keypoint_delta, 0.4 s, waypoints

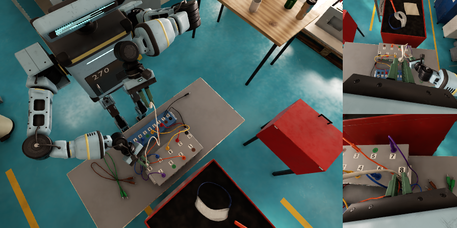R -120 1001 132, 56 72 -41, -57 -2 -82, 12. L -77 648 320, 32 77 -54, -86 0 -51, 11. Base. Camera 1149, 1 92 39, 100 -2 0

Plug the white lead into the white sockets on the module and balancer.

R500503499492502494505503512 L475479490532474487512474478 B500500500
